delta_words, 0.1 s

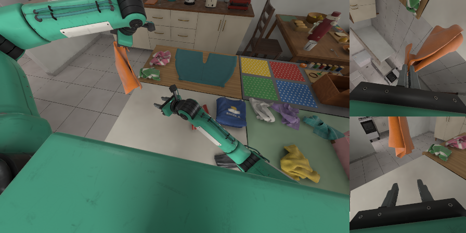R -81 496 399, -68 46 57, 64 -2 77, 47. L -241 263 545, -56 67 48, 3 59 -80, 4. Base. Head 12 58. Camera 1501, 0 85 53, 100 0 0

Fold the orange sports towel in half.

R left 14 down 2 away 2 tipaway 2 cw 6 tipleft 2 close 1 L right 0 tipaway 0 close 4 B500500500
